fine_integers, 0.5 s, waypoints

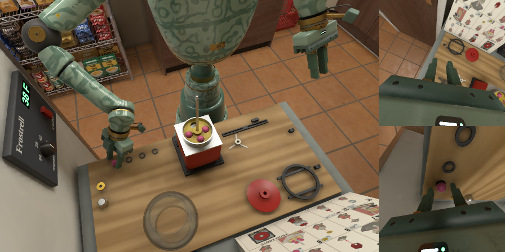R 355 -483 37, 24 -43 -87, 88 48 0, 42. L 452 167 321, 55 13 -82, 22 -97 0, 24. Base. Camera 787 -321 792, -53 16 -84, 34 94 -4
35546,-48277,3743,13616,23050,-3528,4157,45164,16721,32078,-29159,-3283,-9056,2379,0,0,0

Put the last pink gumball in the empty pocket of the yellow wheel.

35530,-48174,4479,13611,23052,-3523,1868,45187,16726,32063,-29159,-3282,-9053,2379,4,-1,0
